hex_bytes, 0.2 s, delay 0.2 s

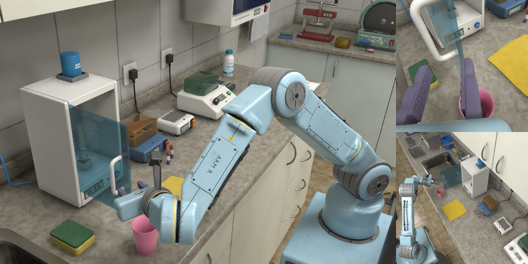R -117 531 726, -50 22 84, 85 -7 52, 36. Base. Camera 724, 1 47 88, 100 -3 0

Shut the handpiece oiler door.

80F79B82E7D57F6835802800800800
